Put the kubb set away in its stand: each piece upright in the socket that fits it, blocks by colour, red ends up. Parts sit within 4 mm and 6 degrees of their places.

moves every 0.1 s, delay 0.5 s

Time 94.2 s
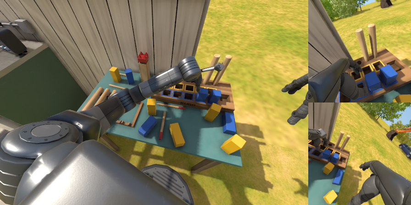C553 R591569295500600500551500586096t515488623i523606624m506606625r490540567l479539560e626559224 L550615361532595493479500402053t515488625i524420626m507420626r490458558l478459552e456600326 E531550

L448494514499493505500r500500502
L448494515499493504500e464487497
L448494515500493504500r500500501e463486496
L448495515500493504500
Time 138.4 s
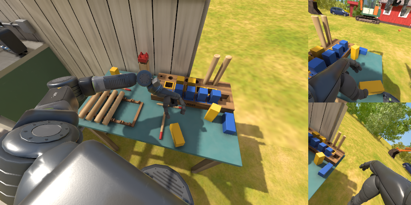C553 R621569272505598517527482595096t515488623i523606624m506606625r490540567l479539560e622552168 L520624320518571432405495470058t515490625i524417626m507416626r490460566l478461559e414584325 E531550

hold
hold
hold
L501507496e501501501
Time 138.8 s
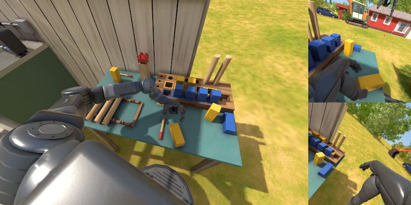C553 R621569272505598517527482595096t515488623i523606624m506606625r490540567l479539560e621552167 L521636318514564425402500481058t515490625i524417626m507416626r490460566l478461559e419593323 E531550

L503515492e502504499
L503519489
L502517490
L501514492
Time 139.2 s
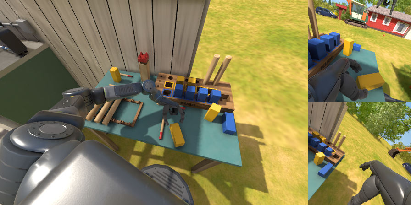C553 R621569272505598517527482595096t515488623i523606624m506606625r490540567l479539560e621552168 L521636318514564425402500481058t515490625i524417626m507416626r490460566l478461559e419593323 E531550

L500510494
L500505497
L500501499
hold
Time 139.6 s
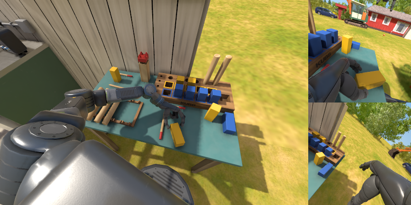C553 R620569272505598517527482595096t515488623i523606624m506606625r490540567l479539560e621552168 L522643314514564425402500481058t515490625i524417626m507416626r490460566l478461559e420596322 E531550

hold
Lt500495500i500505500m500506500
hold
Li500505500m500506500
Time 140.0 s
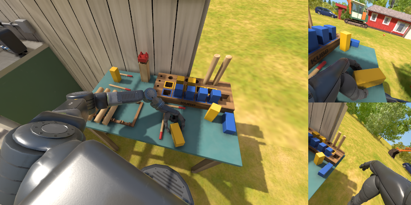C553 R620569272505598517527482595096t515488623i523606624m506606625r490540567l479539560e621552168 L522645312514564425402500481058t515490625i524417626m507416626r490460566l478461559e420597321 E531550

Lt500496500i500505500m500506500
Lt500496500i500506500m500506500
Lt500496500i500506500m500506500
Lt500501500i500506500m500501500
Lt500495499i499503499m499503499
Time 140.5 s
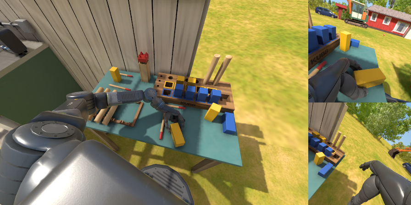C553 R621569272505598517527482595096t515488623i523606624m506606625r490540567l479539560e621552168 L522645312514564425402500481049t515486625i524422626m507422626r490460566l478461559e420597321 E531550

Lt501485497i499505498m499506497r500500497l501499498
Lt501477495i499508497m499510496
L499493500t502477495i499510498m500510497r500500497l501499497
L500481500i499511498m500511497r500500497
L505468504504500499500l500500498
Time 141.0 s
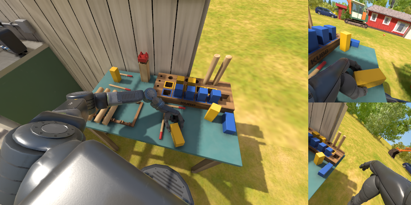C553 R621569272505598517527482595096t515488623i523606624m506606625r490540567l479539560e621552168 L522645312514564425402500481043t515485625i524428626m507427626r490460566l478461559e420597321 E531550

L512461511509502499500r500500497l500500498
L518459517514503499500l500500498
L523459519516504500500r500499497l500499498
L525460520517504500500e523478521
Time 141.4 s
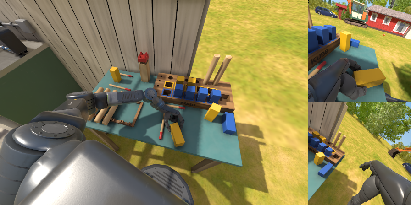C553 R621569272505598517527482595096t515488623i523606624m506606625r490540567l479539560e621552167 L522644312514564425402500481040t515482624i524427625m506427625r490460563l479460557e419596321 E531550

L526461521518504499500r500499497l500499498
L525461521518504499500
L525461521518504499500
L525461521519504499500r500499499l500499499
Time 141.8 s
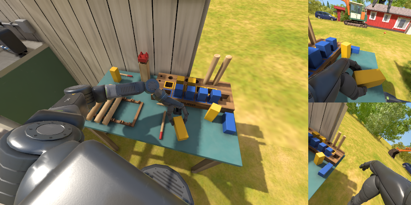C553 R621569272505598517527482595096t515488623i523606624m506606625r490540567l479539560e621552168 L527629317513574435401503484039t515482624i524428625m506428625r490460560l479460554e424589328 E531550

L525463521519504499500
L525465522518504499500
L526469522518504499500
L528474524518504499500r499499499
